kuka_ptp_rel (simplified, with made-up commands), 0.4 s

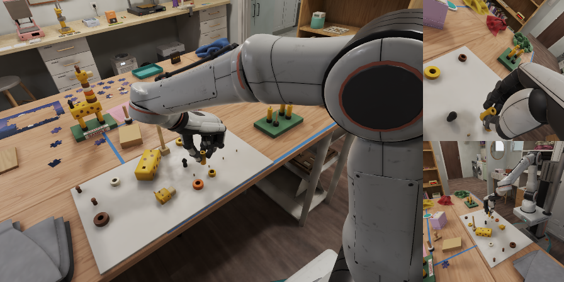R joints -22 8 107 -66 88 85, 559 54 82, 1 -2 -100, 27 -96 2, 9, tips 21 50 177, 34 80 179, 9 80 178, -14 58 85, -30 58 76. Torso joints 286. Base. Camera 36 286 586, 69 -36 -63, -50 -86 -7

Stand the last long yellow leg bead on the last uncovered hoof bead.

PTP_REL {A1 10.48, A2 -3.60, A3 1.53, A4 0.48, A5 -6.26, A6 -6.29}
GRIP(0.0)
SET_thumb({thumb_x 0.0, thumb_y 3.2, thumb_z -0.9})
SET_index({index_x -0.2, index_y -1.5, index_z -0.4})
SET_middle({middle_x -0.8, middle_y -1.9, middle_z -0.2})
SET_ring({ring_x 0.2, ring_y 2.1, ring_z -2.9})
SET_little({little_x -0.6, little_y 1.1, little_z -3.0})
